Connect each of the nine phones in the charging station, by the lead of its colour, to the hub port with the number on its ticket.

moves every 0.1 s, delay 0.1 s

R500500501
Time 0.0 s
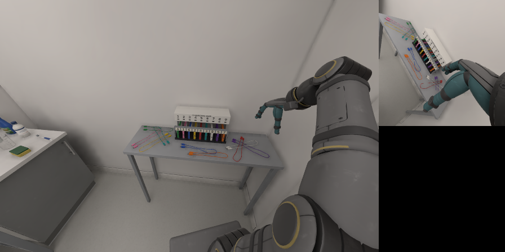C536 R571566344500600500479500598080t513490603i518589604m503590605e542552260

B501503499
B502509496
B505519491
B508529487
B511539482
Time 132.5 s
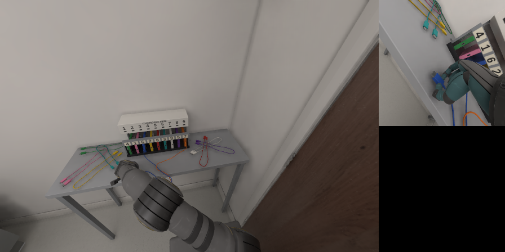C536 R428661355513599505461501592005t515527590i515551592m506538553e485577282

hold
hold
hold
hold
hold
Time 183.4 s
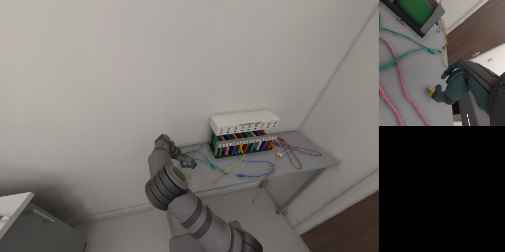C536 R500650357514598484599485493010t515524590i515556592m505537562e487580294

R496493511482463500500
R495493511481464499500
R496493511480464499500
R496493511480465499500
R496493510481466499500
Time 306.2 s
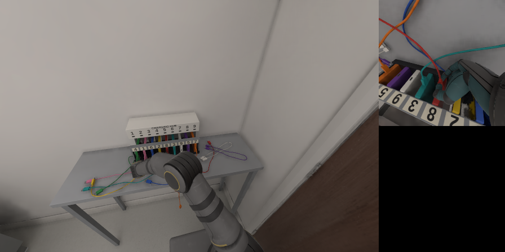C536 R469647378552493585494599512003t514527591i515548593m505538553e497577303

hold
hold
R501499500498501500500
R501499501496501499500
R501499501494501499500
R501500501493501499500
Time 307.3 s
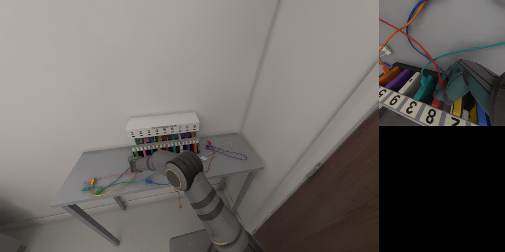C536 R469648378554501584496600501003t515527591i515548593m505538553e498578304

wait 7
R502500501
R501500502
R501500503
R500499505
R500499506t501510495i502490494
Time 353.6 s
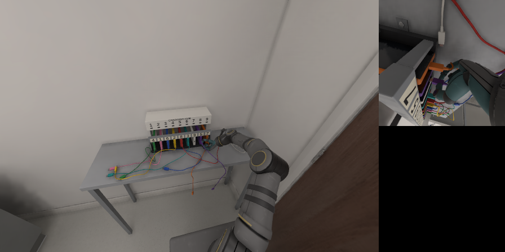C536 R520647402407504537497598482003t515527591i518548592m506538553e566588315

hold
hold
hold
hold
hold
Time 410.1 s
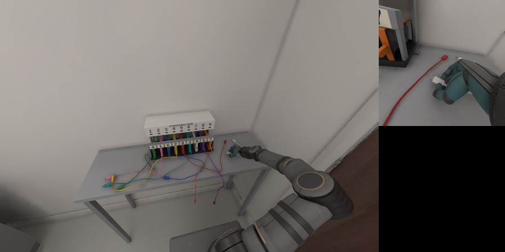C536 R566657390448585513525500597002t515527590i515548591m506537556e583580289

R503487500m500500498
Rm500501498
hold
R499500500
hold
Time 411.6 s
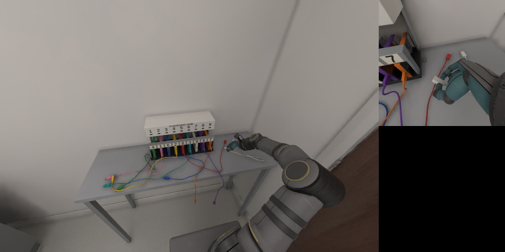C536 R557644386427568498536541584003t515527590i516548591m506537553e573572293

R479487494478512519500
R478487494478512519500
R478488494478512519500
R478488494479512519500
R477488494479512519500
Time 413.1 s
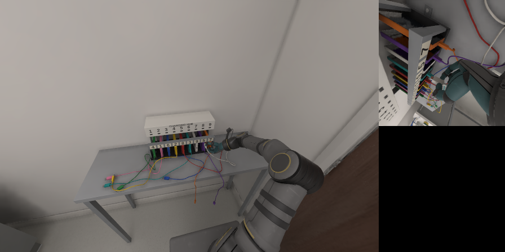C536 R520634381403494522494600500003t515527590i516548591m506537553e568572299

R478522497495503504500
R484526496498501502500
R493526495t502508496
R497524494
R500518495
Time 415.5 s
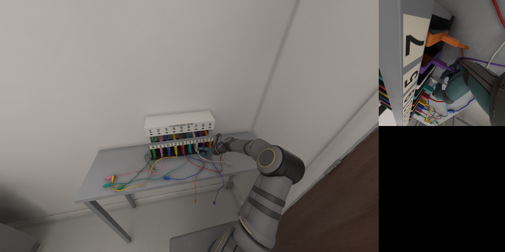C536 R512648385403509523510600502003t516527590i516548591m506537553e563574306

hold
hold
hold
hold
R500500501500500502500
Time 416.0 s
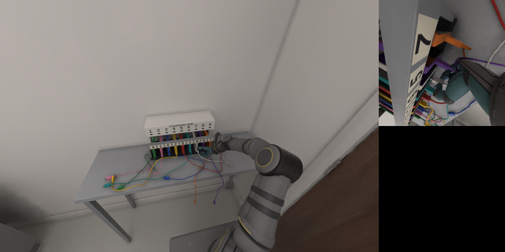C536 R512648385403511523512599502003t515527590i516548591m506537553e562574306

R500500501499501504500
hold
R500500501
hold
hold
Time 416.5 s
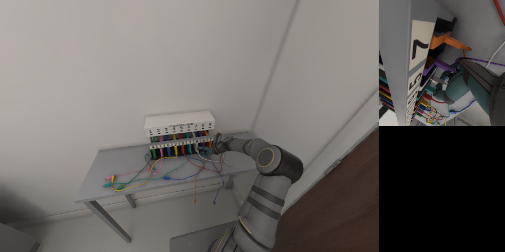C536 R512648386403508524508600501003t515527590i516548591m506537553e563575306

hold
R500500500499499500500
R500500500497499500500
R500500501496500499500
R500500501496500499500
hold
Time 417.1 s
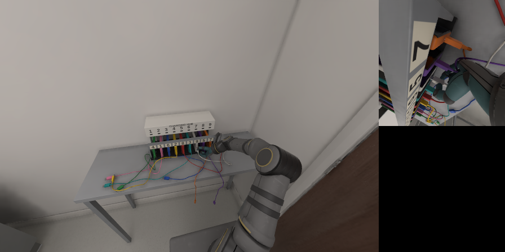C536 R512648386403509524509600498003t515527590i516548591m506537553e562575307

Rt501509496
Rt501508497
hold
hold
hold
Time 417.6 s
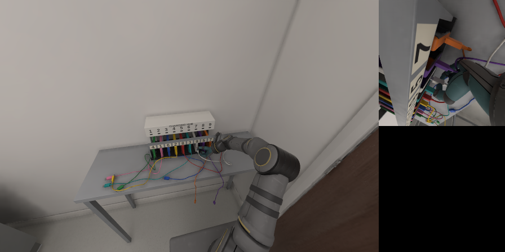C536 R512648386403510523509600496003t514527590i516548592m506537553e562575307

hold
R500500501
R500500502
R499500503
R499500504t501509496i501491496
R499500504t502511495i502490495
Rt502513494i502488493
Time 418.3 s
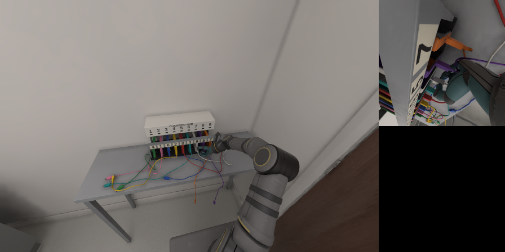C536 R512648386403510523509600496002t514527590i516548592m506537553e562575308

Rt503514493i501486492
Rt503516492i498485491
Rt504517491i502484489
Ri503484489
hold
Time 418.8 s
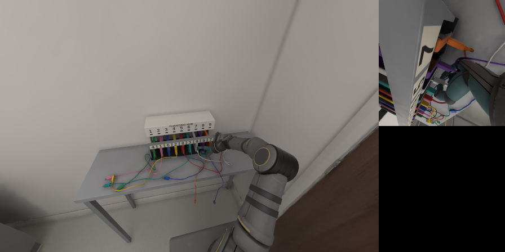C536 R512648387403510523509600496002t512528590i516548592m506537553e562575308

hold
R501500500
R501500499499500501500
R501500498498500502500
Rt504516492i503486491
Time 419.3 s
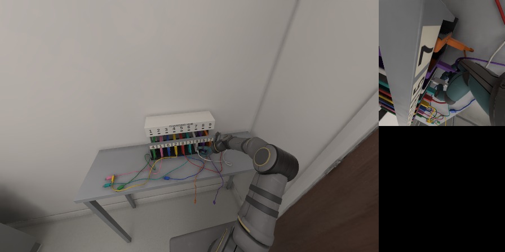C536 R512648386403509524509600496001t512528590i515547592m506537553e562576308

R501500499498500501500t503512495i502489494m500501499
R500500500499500501500t503509496i502492496
R500500500i501492496
hold
hold
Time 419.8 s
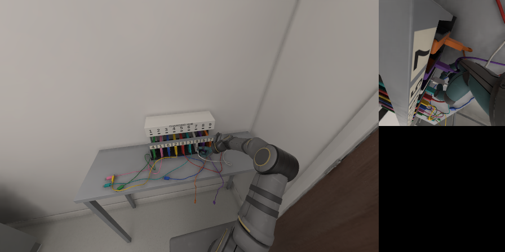C536 R512648386403508523507600494002t513528591i516547592m506538552e563576308

hold
hold
hold
R500500501t502508497i502493496
R500500502t502507497
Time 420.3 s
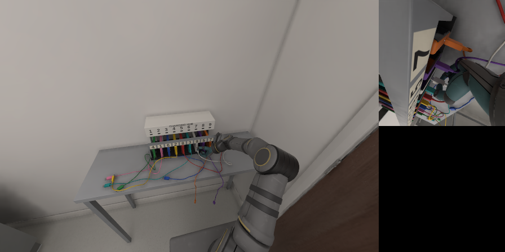C536 R512648386403508523507600494003t514528591i515548592m506538552e563576308

R499500503i501494497
R499499504
R499499504i500493496
Rt502508497i501492496
hold
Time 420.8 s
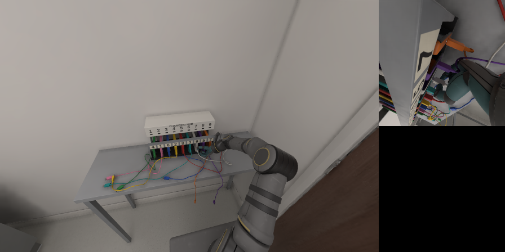C536 R512648387403508523507600494003t513528591i515548592m506538552e562576309

Rt502509496i502491495
Rt502510496
hold
hold
hold
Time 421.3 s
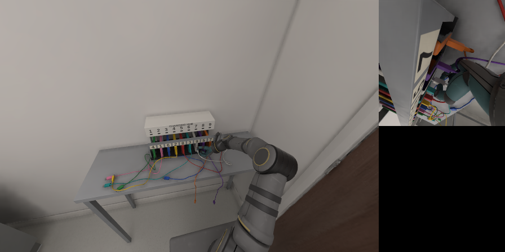C536 R512648387403508523507600494002t513528591i516548592m506538552e562576309

R500499501
hold
hold
R500499501
hold
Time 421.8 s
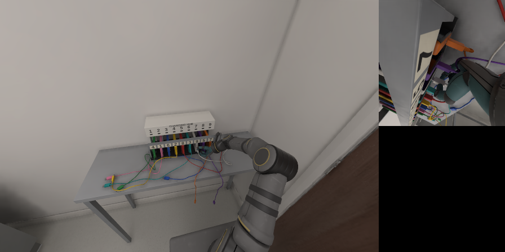C536 R512648387403508524507600494002t513528591i516548592m506538552e562576309

R500499502
hold
hold
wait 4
R500499501
R500499500
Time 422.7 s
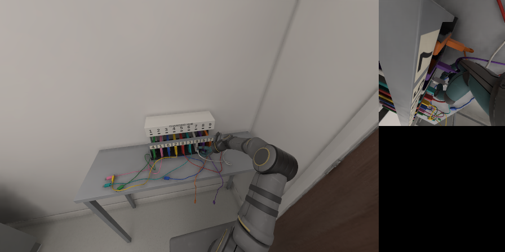C536 R512648387403508523507600494002t513528591i516548592m506538552e562576309

hold
hold
R500500500
hold
hold
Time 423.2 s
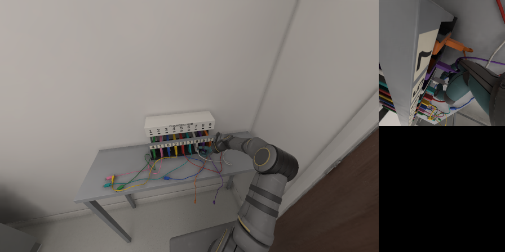C536 R512648386403508524506600494002t513528591i516548592m506538552e562576308

Rt502508497i501492496
R499500502t502505498i500494497
Rt502504498i500495497m500499501
Rt502505498i500494497
Rt502506497i501493497
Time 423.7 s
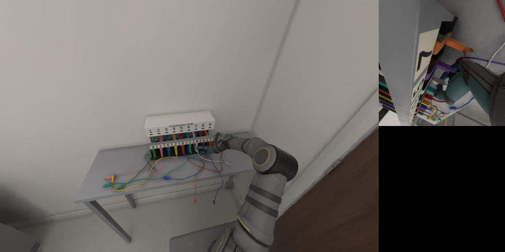C536 R512648387403508523507600494003t513527591i515548592m506538553e562576309

Rt502507497i501493497
Rt502508497i501492496
Rt502509496i502491495
hold
hold
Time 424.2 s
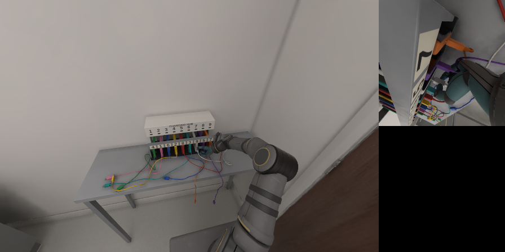C536 R512648387403508524507600494002t513528590i516548592m506537553e562576309

R500499501
R500499500
R500499500500500501500
R499500500500500503500
R499500501499500504500
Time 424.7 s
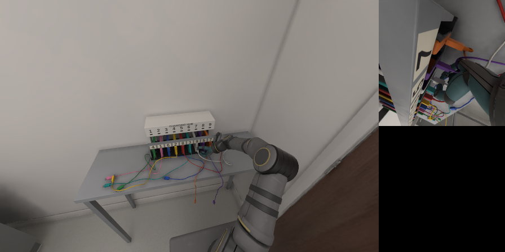C536 R512648386403507524505600494002t513528590i516548592m506537553e563576308

R499500501499500504500
Rt502507498i501493497
R499499501500500500500t502508497i501493496
R499499502501499498500i500492496
Rt502509496i500491495
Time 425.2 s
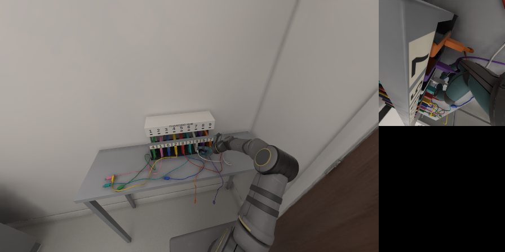C536 R512648386403504524503600493002t513528591i516548592m506537553e563577309

hold
R500500502500500499500
hold
hold
hold
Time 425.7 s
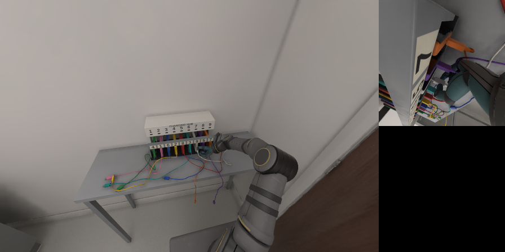C536 R512648387403506523504600494002t513528591i515548592m506537553e563577309

R500500500
R500500500500499500500
R500500499500498500500
Rt502508497i501492496
R500500500500498500500t502505498i501494497
Ri501495498
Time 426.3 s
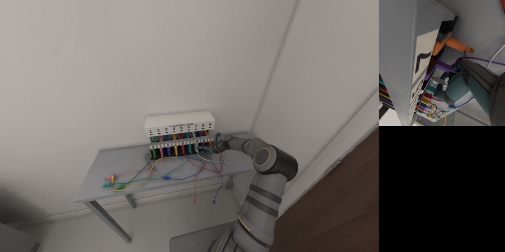C536 R512648386403506522504600494002t513528591i515548592m506537553e563577309

Rm500500501
hold
Rt501506498i501494497
Rt501507497i501493496
Rt502508497m500500499
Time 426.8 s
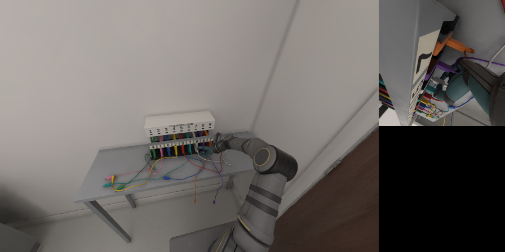C536 R512648386402506521504600494002t513527591i515548592m506537554e563577309

R500499500t502505498i501495497
Ri501495498
Rm500500501
Rt501505498
hold
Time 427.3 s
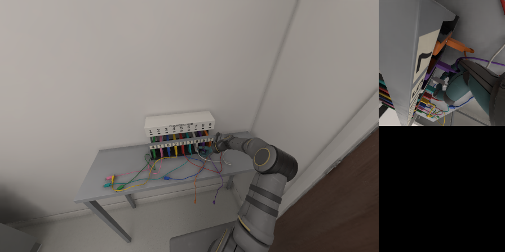C536 R512648386402506521504600494003t514527591i515548592m506537554e563577309

Rm500500501
R499500501
R499500502
hold
R500500503
R499500504t501506498i501494497
Rt501507497i501493496m500500499
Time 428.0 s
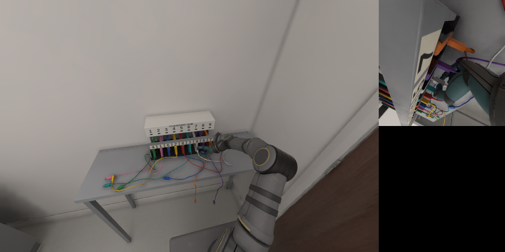C536 R512648387402506521504600494003t514527591i515548592m506537555e563578310

Rt502508497i501492496
Rm500500498
Rt503509496i502491495
hold
hold
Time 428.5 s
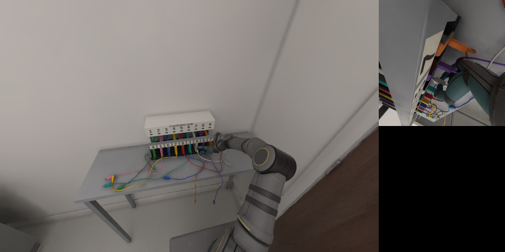C536 R512648387402506521505600494002t513528590i515548592m506537553e563578310

R500500503t503515492i502486491m500500501
R499500504t504522486i504479484
R499500505t505525483i505477481
hold
R499500505i505478483m500500499
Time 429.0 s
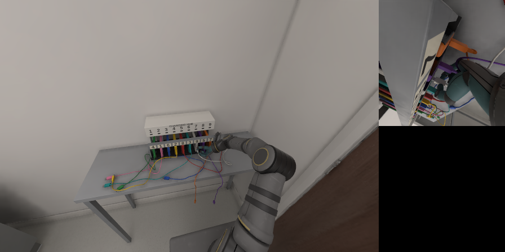C536 R511648387402506521505600494001t511529590i516547591m506537554e563578310

hold
R499500505
hold
hold
hold
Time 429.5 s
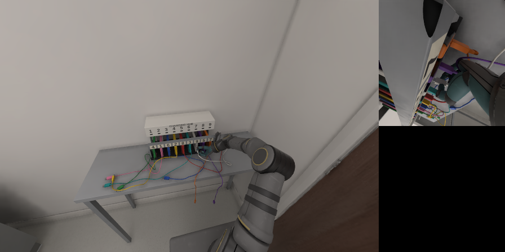C536 R511648388402506521505600493000t510530589i515547591m506537553e562578311

hold
R499499502
R500499501
R500500500
R500500500
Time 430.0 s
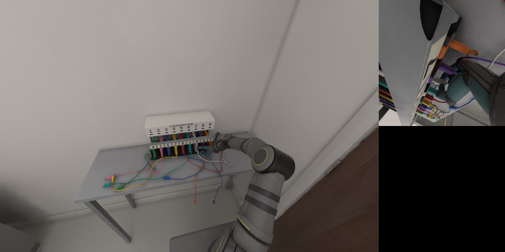C536 R512648388402506521505600493000t510530589i515548592m506537553e563578310

R499500500497500500500
R500500500494500499500
R500499501491500498500
R500498501490499498500
R499498502492499498500
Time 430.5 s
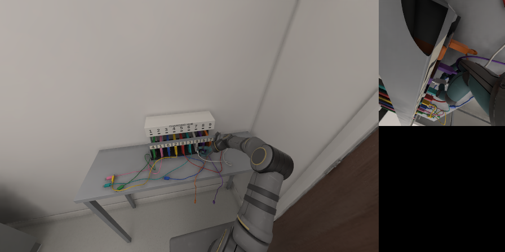C536 R512648387403509521506599486000t510530589i516547592m506537553e561578311

R499499502495500499500
hold
R500499502499500500500
Rt509523485i506477481
hold
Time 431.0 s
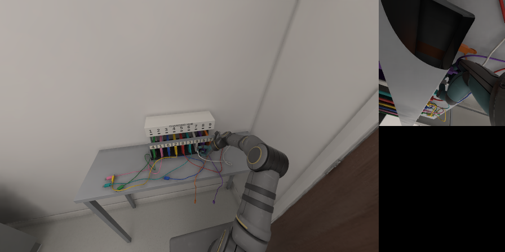C536 R512648387403511520507598480000t509531589i516548592m506537553e560579313

hold
R499500501503501501500t508519489i505479485
R499500500506501501500t508516492i504483489e507499494
R499500500510502502500t507513494i503485491
R499500500512503502500t507512495i503486492
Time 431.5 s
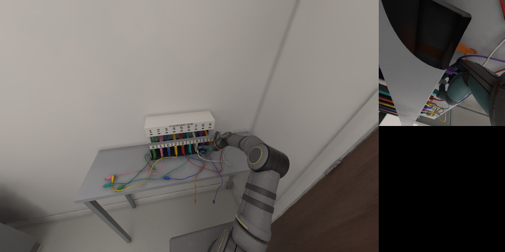C536 R512648387403510521506598484000t509530589i515548592m506537553e561578311

R499500500t506511495i503487492
R500500500505501501500t505511496i502488493
Rt505510496i502489494
hold
hold
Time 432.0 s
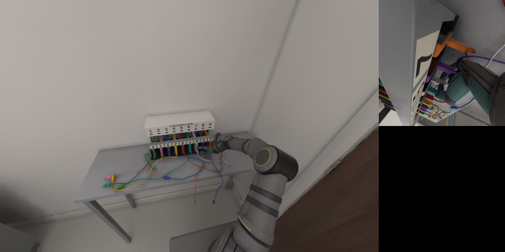C536 R511648387403505524504600493001t511529590i519548593m506537553e563578309

Rt504509496i498490494
hold
hold
Rt504508497i496491495
hold
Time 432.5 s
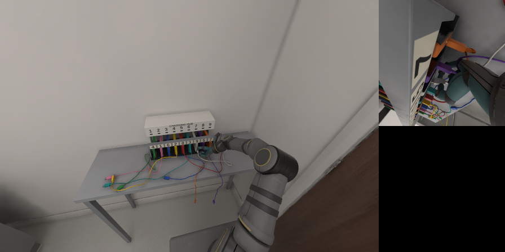C536 R511648387403505524504600493000t512530590i521547593m506537553e564578309

hold
hold
hold
hold
R500501500t504507497i501491495
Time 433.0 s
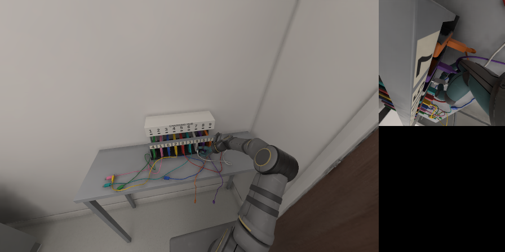C536 R511648387403505524504600493001t511529590i516548593m506537553e563578309

Ri501492495
Rt503506498i500493496
Rt503504499i500495497m500500501
R500501500t503503499m500500502
Rm500500503
